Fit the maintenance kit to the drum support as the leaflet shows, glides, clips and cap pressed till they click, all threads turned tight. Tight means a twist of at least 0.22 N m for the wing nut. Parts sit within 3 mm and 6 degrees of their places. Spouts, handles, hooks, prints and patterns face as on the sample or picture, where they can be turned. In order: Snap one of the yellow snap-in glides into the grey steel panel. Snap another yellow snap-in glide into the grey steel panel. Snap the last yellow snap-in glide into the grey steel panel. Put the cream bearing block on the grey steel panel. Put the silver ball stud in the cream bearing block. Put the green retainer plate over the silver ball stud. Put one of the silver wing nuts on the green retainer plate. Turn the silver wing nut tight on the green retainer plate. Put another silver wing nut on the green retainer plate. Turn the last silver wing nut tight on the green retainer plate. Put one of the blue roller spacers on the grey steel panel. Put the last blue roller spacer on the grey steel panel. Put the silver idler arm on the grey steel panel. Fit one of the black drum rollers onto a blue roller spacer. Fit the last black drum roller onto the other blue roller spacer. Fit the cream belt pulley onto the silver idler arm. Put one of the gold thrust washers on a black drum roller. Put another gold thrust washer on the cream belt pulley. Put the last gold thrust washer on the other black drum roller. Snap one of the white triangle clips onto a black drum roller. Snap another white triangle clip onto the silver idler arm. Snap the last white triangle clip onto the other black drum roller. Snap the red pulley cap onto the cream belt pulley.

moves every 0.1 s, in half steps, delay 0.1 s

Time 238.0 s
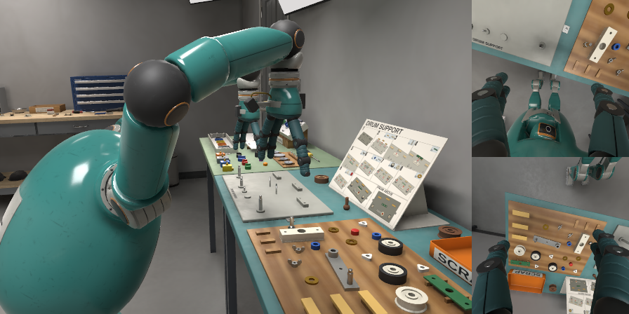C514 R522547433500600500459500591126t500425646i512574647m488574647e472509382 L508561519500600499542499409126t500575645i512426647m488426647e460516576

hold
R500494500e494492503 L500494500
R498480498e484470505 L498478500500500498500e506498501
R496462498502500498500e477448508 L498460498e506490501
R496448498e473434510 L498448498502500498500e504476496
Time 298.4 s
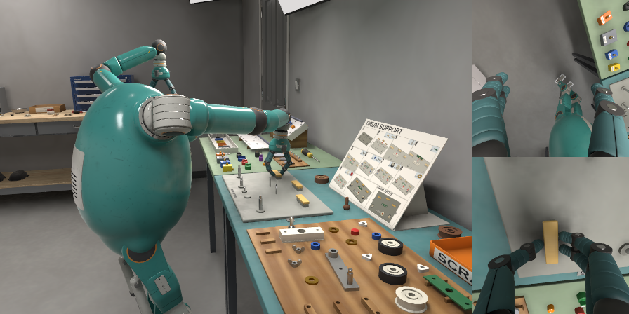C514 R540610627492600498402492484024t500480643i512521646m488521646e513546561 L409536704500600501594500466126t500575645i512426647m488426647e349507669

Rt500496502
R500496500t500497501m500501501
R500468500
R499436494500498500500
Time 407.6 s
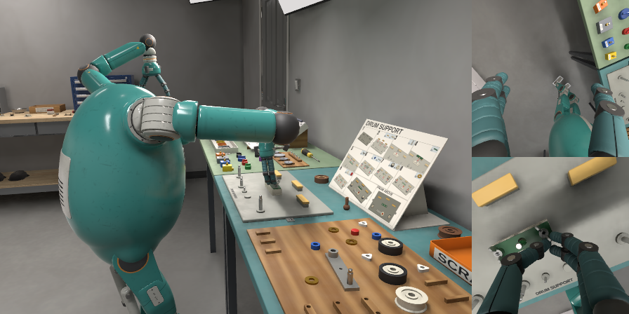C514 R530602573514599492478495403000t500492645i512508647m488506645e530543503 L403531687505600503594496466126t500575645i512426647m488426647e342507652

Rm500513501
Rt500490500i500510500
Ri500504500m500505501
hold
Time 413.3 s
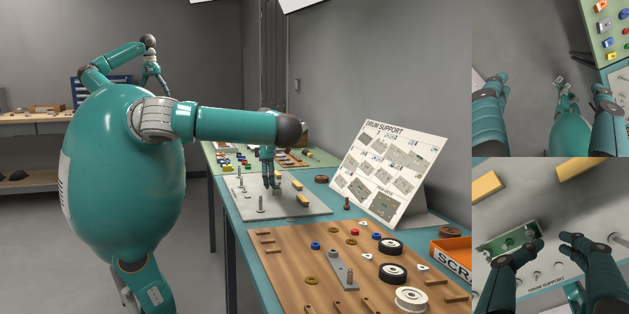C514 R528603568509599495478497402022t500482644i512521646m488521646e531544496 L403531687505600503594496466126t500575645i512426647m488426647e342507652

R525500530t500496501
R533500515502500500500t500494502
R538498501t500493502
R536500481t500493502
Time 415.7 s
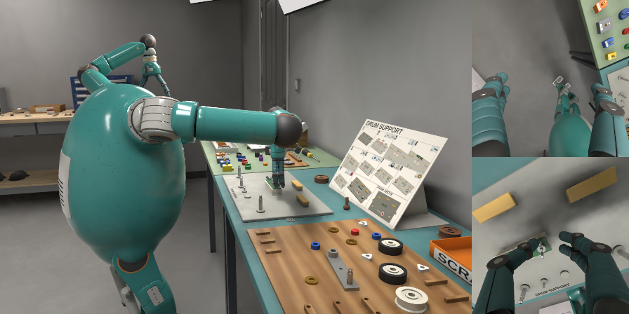C514 R537603569506600497479498402031t500473647i512521646m488521646e531544496 L403531687505600503594496466126t500575645i512426647m488426647e342507652

Rt500505499
Rt500506498
R500500498t500506498
Rt500506498
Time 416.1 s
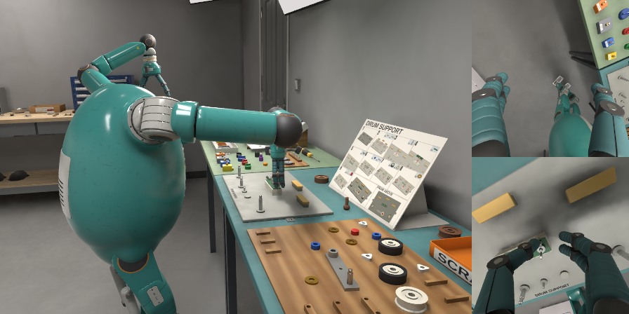C514 R537603569506600497479498402029t500475646i512521646m488521646e531544496 L403531687505600503594496466126t500575645i512426647m488426647e342507652

Rt500506499
Rt500506499
Rt500507499
hold
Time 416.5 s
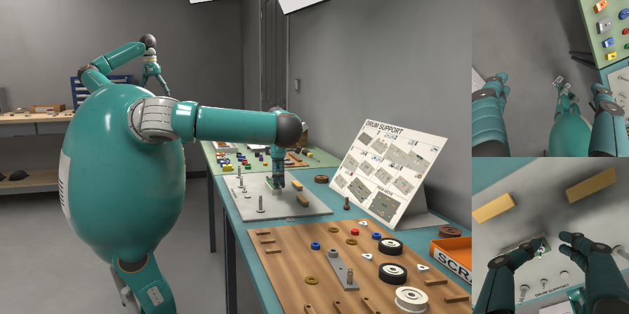C514 R537603569506600496479498402028t500477646i512521646m488521646e531544496 L403531687505600503594496466126t500575645i512426647m488426647e342507652

hold
hold
R495502506502506504500t500503499i500495500m500495500
R489504517505510506500t500511496i500493498m500493498
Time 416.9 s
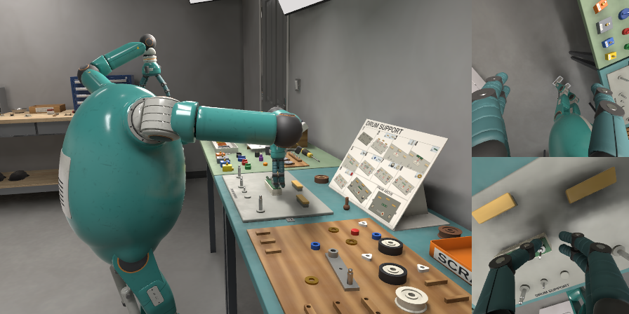C514 R537603569506600497478498402026t500478646i512521646m488521646e531544496 L403531687505600503594496466126t500575645i512426647m488426647e342507652

R486504523505512508500t500523490i500483494m500483494
R486502523505510508500t500533482i500476489m500476489
R491502513502506504500t500524487i500482492m500482492
Rt500485507i500510505m500510505
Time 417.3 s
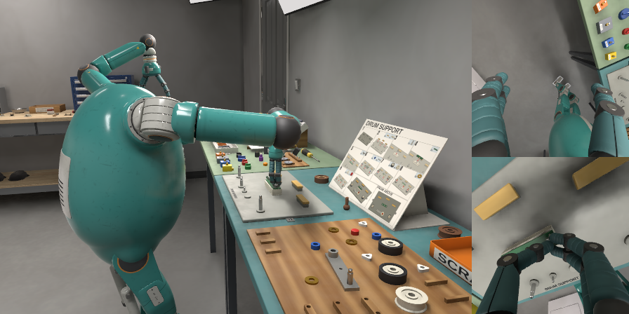C514 R534604574501600499471500404000t500498638i512507642m488504641e531545499 L403531687505600503594496466126t500575645i512426647m488426647e342507652

Rt500481509i500512506
R498502502t500490506i500505504m500505504
Rt500502500i500499500m500499500
Rt500509497i500494498m500495499
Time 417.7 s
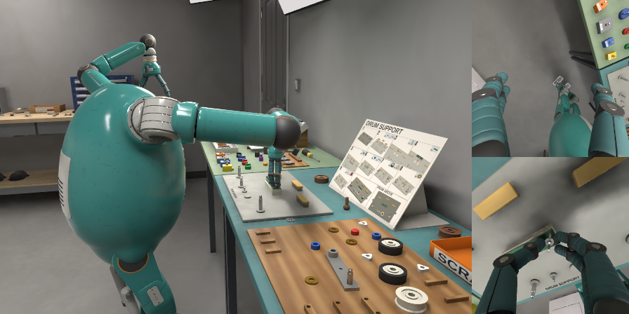C514 R534604574501600499470500404013t500484645i512515647m488513646e531545499 L403531687505600503594496466126t500575645i512426647m488426647e342507652

Rt500504500i500496500m500497501
Rt500501502
Rt500500502i500498501m500498501
Rt500502501i500496500m500496500
Rt500504500i500496500m500495500
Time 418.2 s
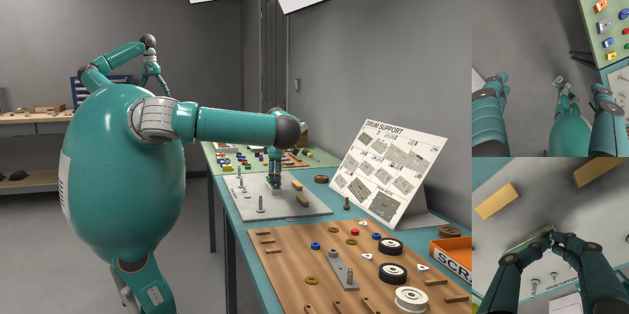C514 R534604574501600500470500404002t500491645i512510646m488509646e531545499 L403531687505600503594496466126t500575645i512426647m488426647e342507652

Rt500508496i500494497m500494497
Rt500523486i500481490m500482490
Rt500534473i500470481m500472481
Rt500537470i500468480m500470480
hold
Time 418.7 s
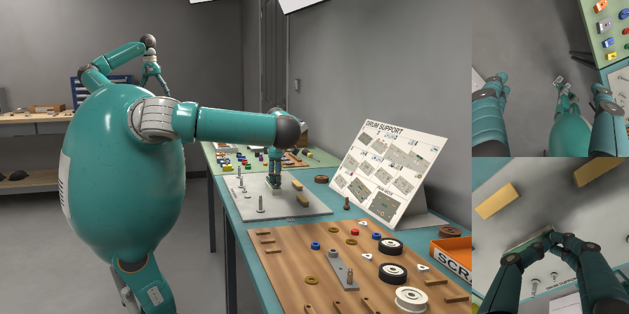C514 R534604574501600500470500404000t500494644i512508646m488506646e531545499 L403531687505600503594496466126t500575645i512426647m488426647e342507652

Rt500537470m500469480
hold
hold
R500500498498540502500
R500500498500582502500
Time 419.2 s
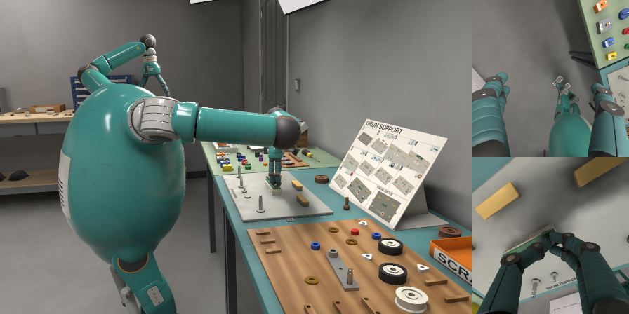C514 R534604574501600500470501404000t500494644i512508646m488506645e531545499 L403531687505600503594496466126t500575645i512426647m488426647e342507652

R500500498500598500500
R500500500498598500500
R502500500498600502500
R502500500500600502500
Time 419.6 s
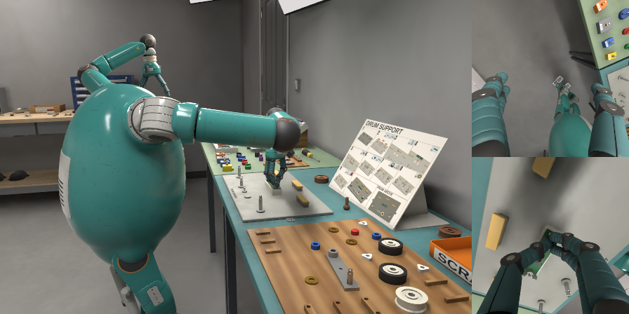C514 R534604574501600501419502442000t500494644i512506645m488506646e530547499 L403531687505600503594496466126t500575645i512426647m488426647e342507652

R502500498500600502500
R502500498500592502500m500467478
R502500500498560502500i500473482m500466477
R502500500498524502500i500475484m500464476
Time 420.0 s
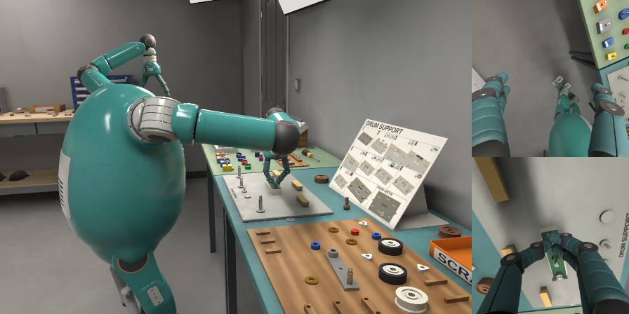C514 R534604574502600502400502509000t500494644i512504645m488509647e530549498 L403531687505600503594496466126t500575645i512426647m488426647e342507652

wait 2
Rt500530479i500482489m500471483
Rt500511495i500493497m500489496
Rt500499500i500501500m500501500
Rt500498500i500502500m500502500
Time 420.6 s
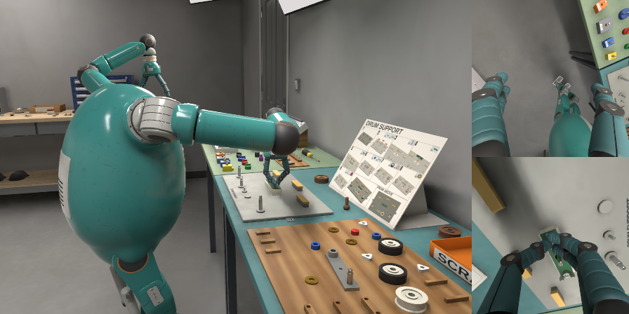C514 R534604574502600502402501519000t500494644i512503645m488509647e530549498 L403531687505600503594496466126t500575645i512426647m488426647e342507652

Rt500496500i500503500m500503500
Rt500495500i500504499m500503499
Rt500488501i500512500m500508499
Ri500512501m500508499
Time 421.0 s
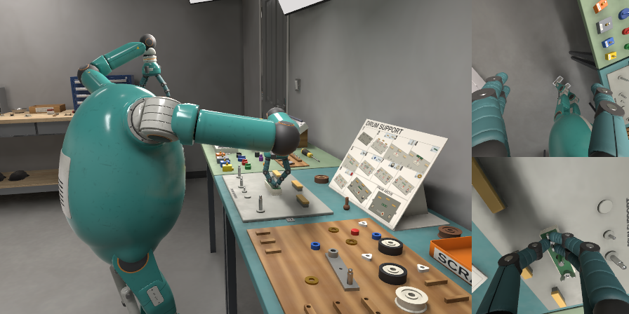C514 R534604574501600501402501519003t500491644i512507645m488513647e530549498 L403531687505600503594496466126t500575645i512426647m488426647e342507652

Ri500509502m500505500
Rm500501500
hold
Ri500501500
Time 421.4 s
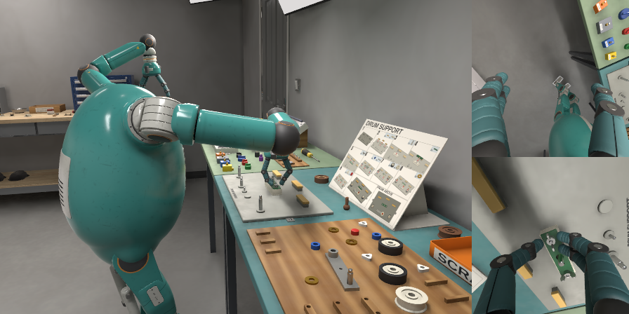C514 R534604574501600501402501519021t500480645i512518646m488519646e530549499 L403531687505600503594496466126t500575645i512426647m488426647e342507652

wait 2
R500494500
R504468496
R511440485
R532440451500504500500
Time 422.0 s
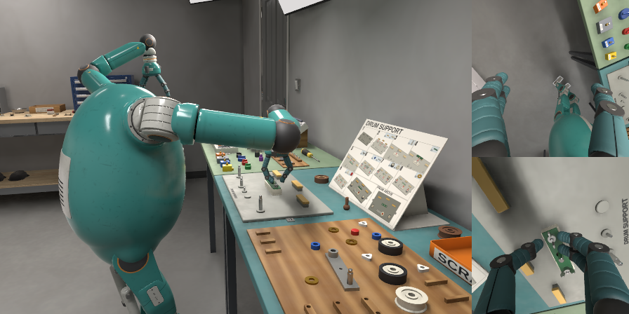C514 R535599573501600501402501519021t500480645i512518646m488519646e530548498 L403531687505600503594496466126t500575645i512426647m488426647e342507652

R555460415500508502500t500495500i500505500m500505500
R569482394502508504500
R573494387502508504500m500504500
R573500387500508502500
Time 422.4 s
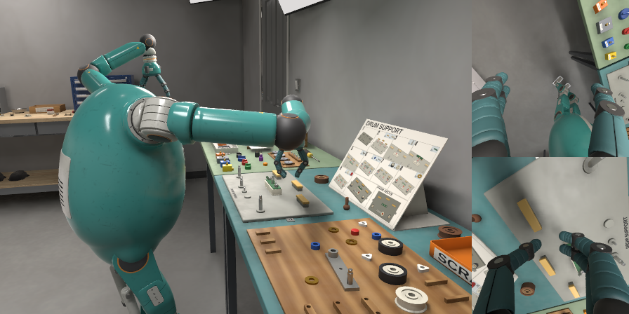C514 R546592554500600502403499524029t500476645i512522646m488523646e531542483 L403531687505600503594496466126t500575645i512426647m488426647e342507652

R575500389500510502500
R575500389500510502500
R575500387500510502500
R575502389500508502500
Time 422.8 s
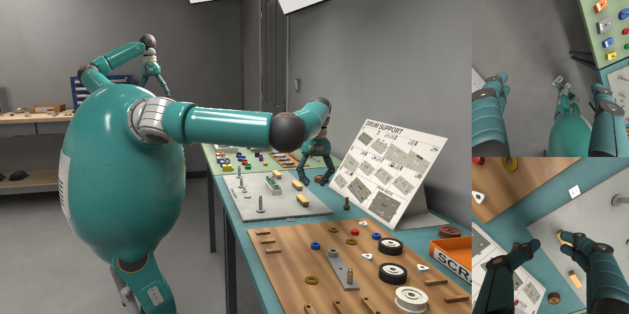C514 R562591530498600503405497531031t500476645i512523646m488523646e528539465 L403531687505600503594496466126t500575645i512426647m488426647e342507652

R575500389500508502500
R575500389500510502500
R573500389500510502500
R575502387500508502500
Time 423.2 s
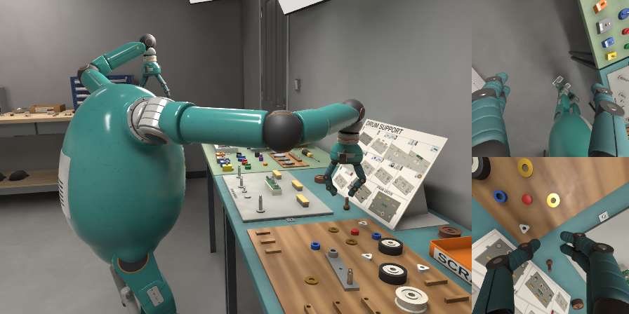C514 R578592506496600504407494537031t500475645i512523646m488523646e524537455 L403531687505600503594496466126t500575645i512426647m488426647e342507652

R573508391500508500500
R559534413500508500500
R541560440498506500500
R522562470498504500500
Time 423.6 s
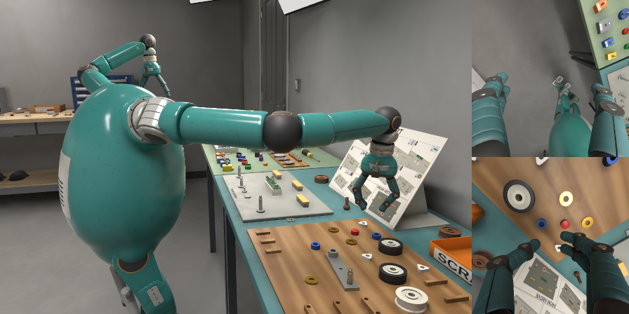C514 R591596485494600506410493543031t500475645i512523646m488523646e524537455 L403531687505600503594496466126t500575645i512426647m488426647e342507652

R507548491
R502526500
hold
hold
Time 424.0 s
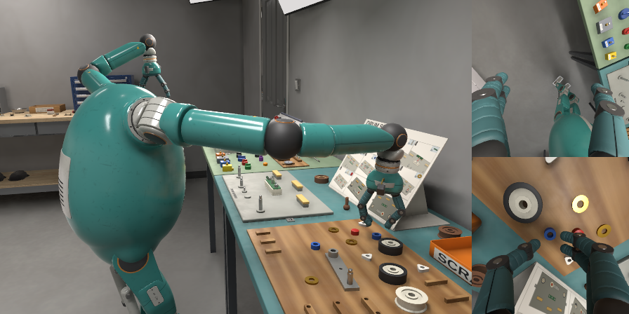C514 R593605483494600505410493544031t500475645i512523646m488523646e525542458 L403531687505600503594496466126t500575645i512426647m488426647e342507652

hold
hold
R500516500498500502500
R500532500496500502500
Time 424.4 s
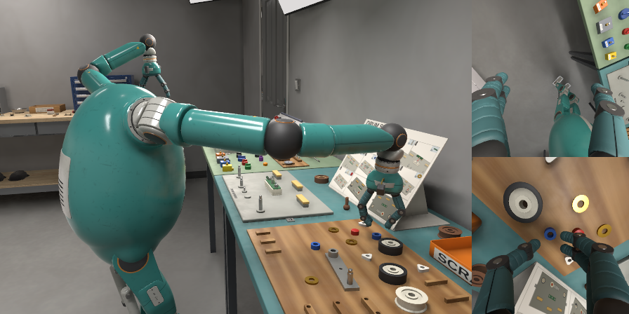C514 R593605483495600505410493544031t500475645i512523646m488523646e525542458 L403531687505600503594496466126t500575645i512426647m488426647e342507652

R500534500
R500528498
R500522500
R500516500
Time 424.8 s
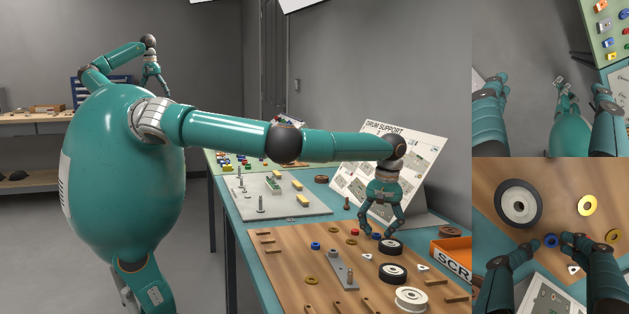C514 R593612482493600503410493544031t500475645i512523646m488523646e525545460 L403531687505600503594496466126t500575645i512426647m488426647e342507652

R500508500
hold
Rt500499501
Rt500503501i500496500m500496500
Rt500510501i500489500m500489500
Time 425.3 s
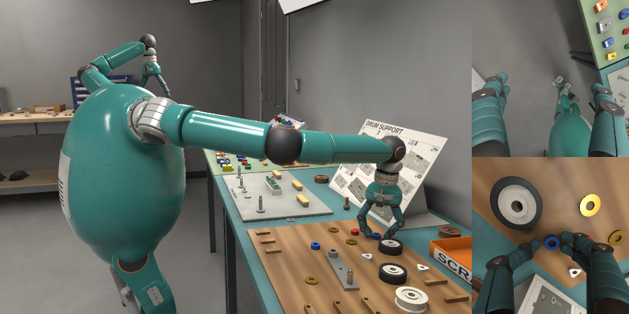C514 R593613483494600503410493544031t500476645i512523646m488523646e525546460 L403531687505600503594496466126t500575645i512426647m488426647e342507652

Rt500504499i500497499m500497499
Rt500512496i500491497m500491497
Rt500518492i500486495m500486495
Rt500519492i500485495m500485495
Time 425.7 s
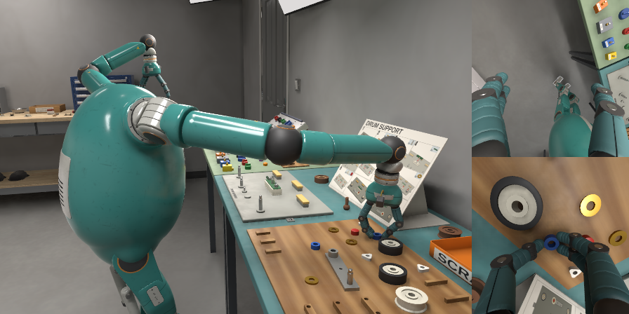C514 R593613482494600503410493544017t500483644i512516645m488516645e525546460 L403531687505600503594497466126t500575645i512426647m488426647e342507652

Rt500516494i500487496
hold
hold
R500488500
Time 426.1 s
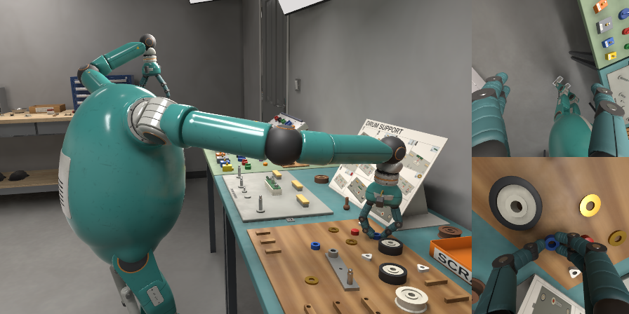C514 R593613483494600503410493544013t500485644i512514645m488515645e525546460 L403531687505600503594496466126t500575645i512426647m488426647e342507652

R500470500
R500444500
R497428506500502500500
R480420528
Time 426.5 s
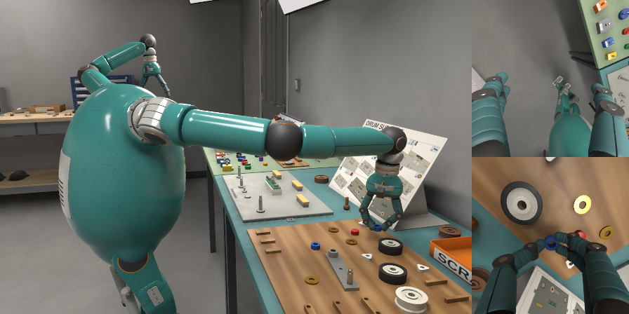C514 R593605483494600503410493544013t500485644i512514645m488515645e525543459 L403531687505600503594496466126t500575645i512426647m488426647e342507652

R463424557500504502500
R447452585500506502500
R437482604500506500500
R431500610500506502500
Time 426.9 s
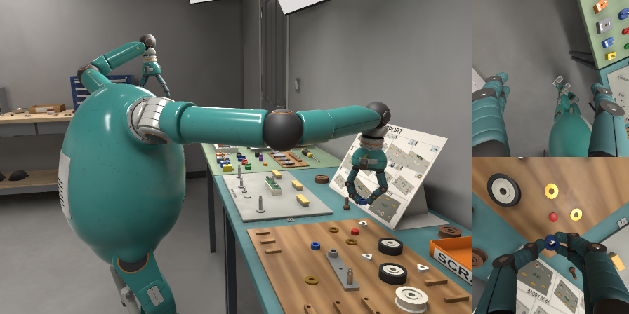C514 R584592497494600503412493547013t500485644i512514645m488515645e524536456 L403531687505600503594496466126t500575645i512426647m488426647e342507652

R431500610502506502500
R431500610502506502500
R431500608
R433502608500504500500
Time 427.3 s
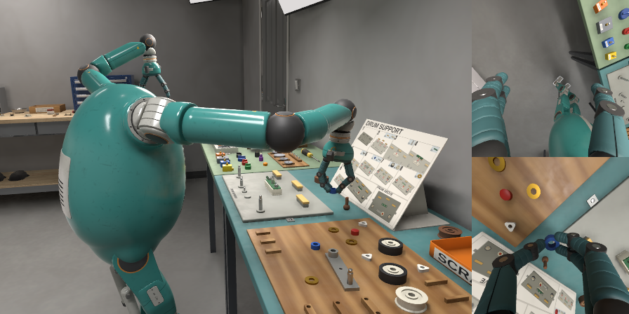C514 R570592520494600504414493551013t500485644i512514645m488515645e526538459 L403531687505600503594496466126t500575645i512426647m488426647e342507652

R433500608500506500500
R433500608500506502500
R433500610500506502500
R431500610502506502500
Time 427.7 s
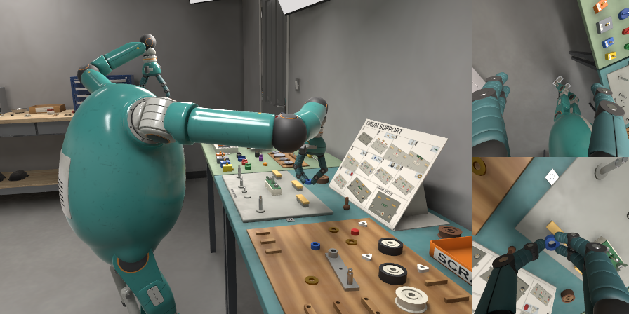C514 R555592544494600503416493554013t500485644i512514645m488515645e529541471 L403531687505600503594496466126t500575645i512426647m488426647e342507652

R433500608502506500500
R433500608500506500500
R431500610
R433500610502504500500
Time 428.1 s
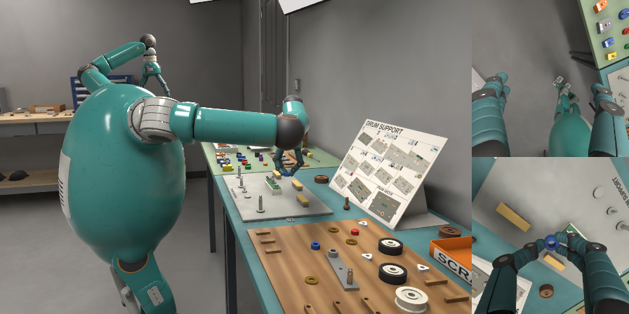C514 R541592568494600504418493557013t500485644i512514645m488515645e531544490 L403531687505600503594497466126t500575645i512426647m488426647e342507652

R433500608502506500500
R433500606502506500500
R433500608500506500500
R433500610500506500500
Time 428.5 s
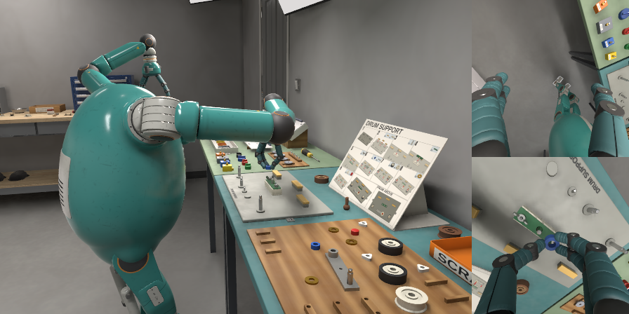C514 R527592591494600504421493560013t500485644i512514645m488515645e528544512 L403531687505600503594497466126t500575645i512426647m488426647e342507652

R433500610502506500500
R431500610502504500500
R435500606502504500500
R442504595502504500500
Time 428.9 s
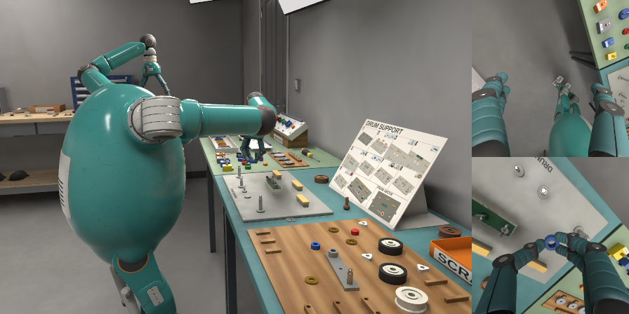C514 R512592615494600504423493563013t500485644i512514645m488515645e518542535 L403531687505600503594497466126t500575645i512426647m488426647e342507652

R453510578500504500500
R470518551
R484522525502502500500
R497516508
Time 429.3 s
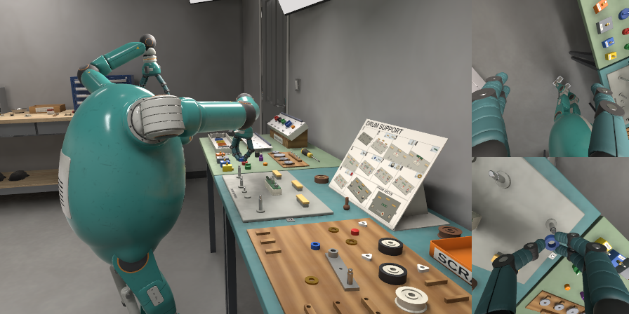C514 R503595630494600504425493565013t500485644i512514645m488515645e503540552 L403531687505600503594496466126t500575645i512426647m488426647e342507652

hold
hold
hold
hold
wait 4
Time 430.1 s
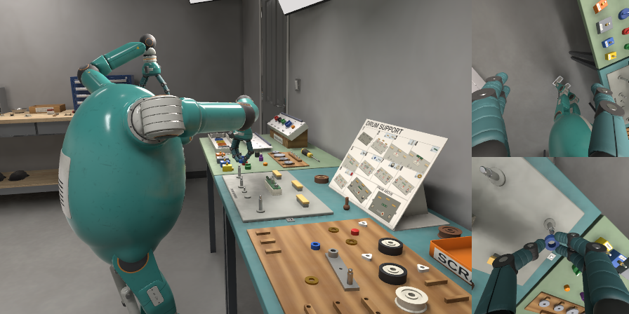C514 R503596630494600505425492566013t500485644i512514645m488515645e502541553 L403531687505600503594496466126t500575645i512426647m488426647e342507652

R498502498
R496502496
R494504495
R493504493498500498500
R493504493
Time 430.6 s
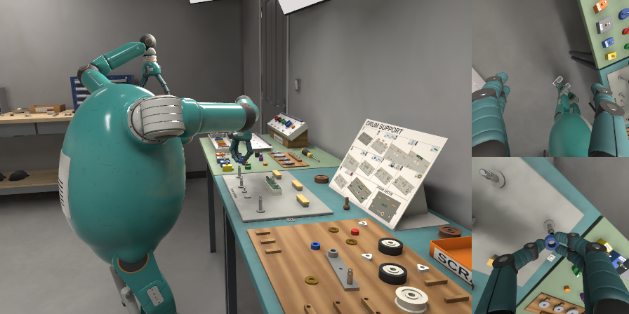C514 R502597630494600505425492566013t500485644i512514645m488515645e503541552 L403531687505600503594496466126t500575645i512426647m488426647e342507652

R492502495
R494506497
R498510498
R500510500
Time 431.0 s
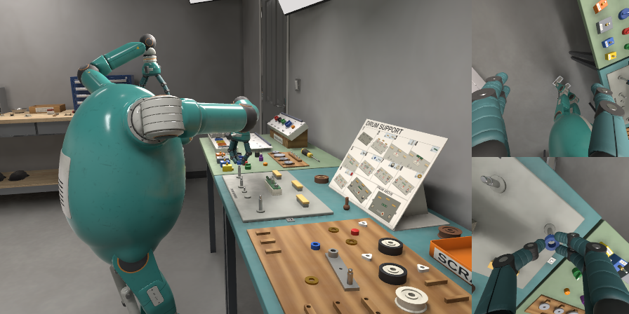C514 R501598628495600504425493566013t500485644i512514645m488515645e504542551 L403531687505600503594496466126t500575645i512426647m488426647e342507652

R500510500
R500512500
R500512500
R500510500
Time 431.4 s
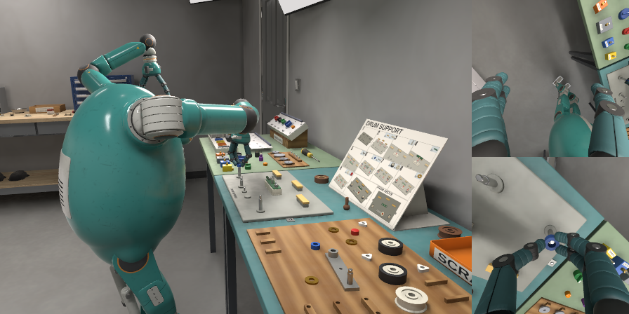C514 R501600628495600504425493566013t500485644i512514645m488515645e504544551 L403531687505600503594496466126t500575645i512426647m488426647e342507652

R500510500
R500512500
R498516500
R500500500
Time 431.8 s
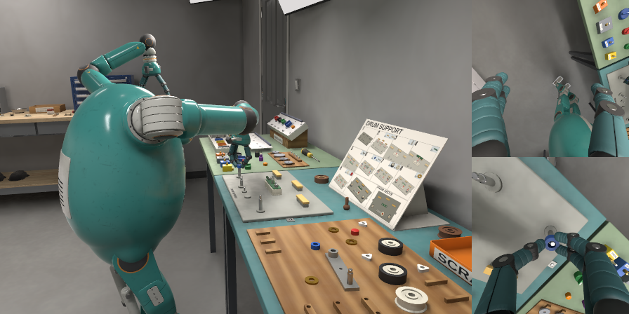C514 R501602628495600505425493566013t500485644i512514645m488515645e503544551 L403531687505600503594496466126t500575645i512426647m488426647e342507652

R500490500
hold
hold
hold
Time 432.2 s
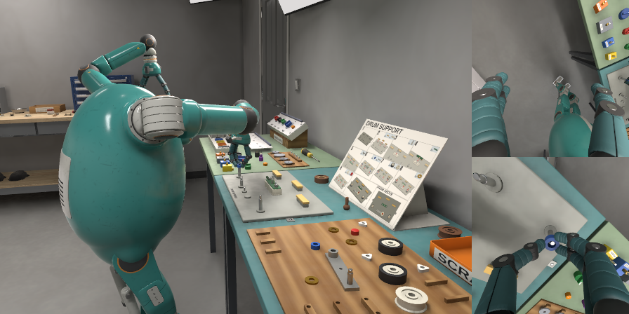C514 R501601628495600504425493566013t500484644i512514645m488515645e504544551 L403531687505600503594496466126t500575645i512426647m488426647e342507652

hold
R500494502
hold
R498496500
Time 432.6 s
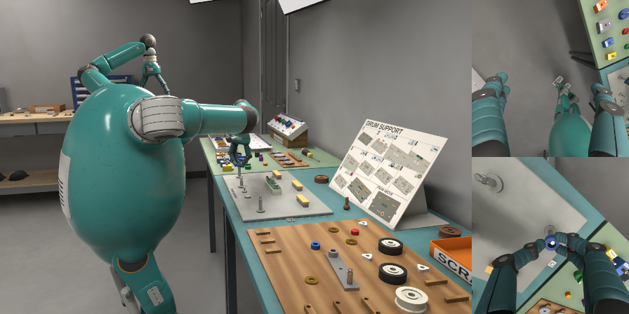C514 R501600628495600504425493566013t500484644i512514645m488515645e504543551 L403531687505600503594496466126t500575645i512426647m488426647e342507652

hold
hold
hold
R500500500500500498500
R496500500499500492500
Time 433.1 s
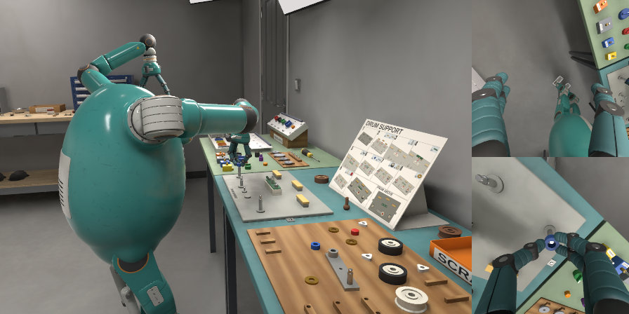C514 R501600628495600504425493566013t500484644i512514645m488515645e504543551 L403531687505600503594496466126t500575645i512426647m488426647e342507652

R496502500499500490500
R496506500
R500510500
R500512500
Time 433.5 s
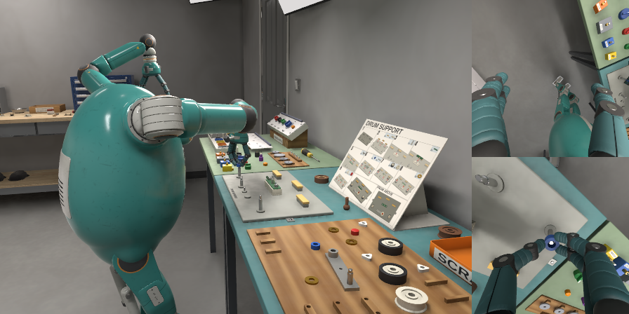C514 R500600629500600504425497566013t500484644i512514645m488515645e503543552 L403531687505600503594496466126t500575645i512426647m488426647e342507652

R500512500
R500512500
R500512500
R500512500
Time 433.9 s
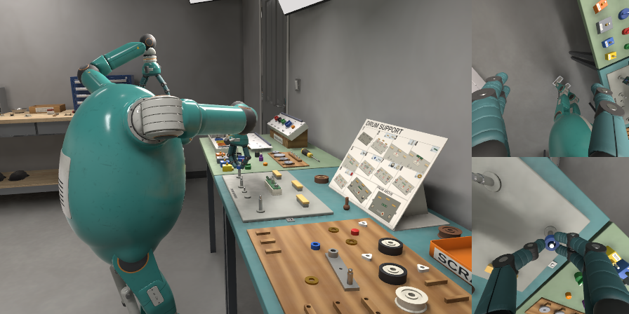C514 R500603628500600504425497566013t500484644i512514645m488515645e503544551 L403531687505600503594496466126t500575645i512426647m488426647e342507652

R500512500
R500512500
R500510500
R500512500
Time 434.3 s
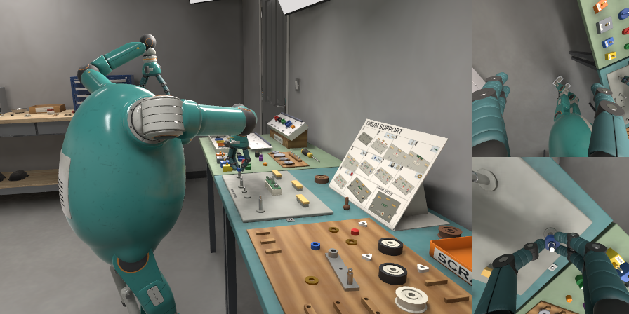C514 R500605629500600504425497566013t500484644i512514645m488515645e503545552 L403531687505600503594496466126t500575645i512426647m488426647e342507652

R500512500
R500512500
R500510500
R500510500
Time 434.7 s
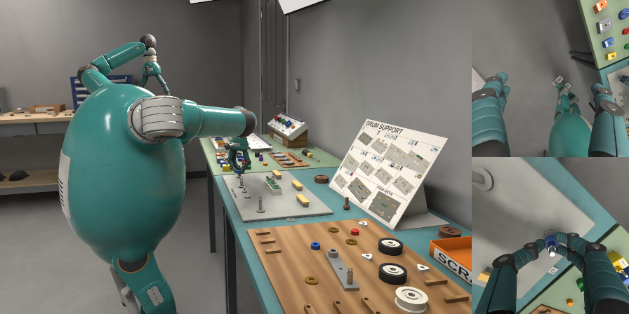C514 R500608629500600504425497566013t500484644i512514645m488515645e502547552 L403531687505600503594496466126t500575645i512426647m488426647e342507652

R500510500
R500512500
R500512500
R500512500
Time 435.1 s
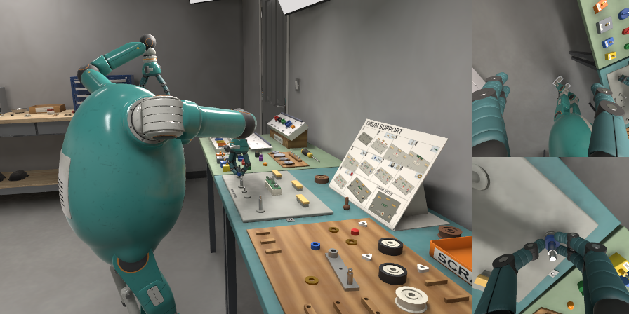C514 R501610629500600504425497566013t500484644i512514645m488515645e502548552 L403531687505600503594496466126t500575645i512426647m488426647e342507652

R500512500
R500512500
R500514500
R500494500
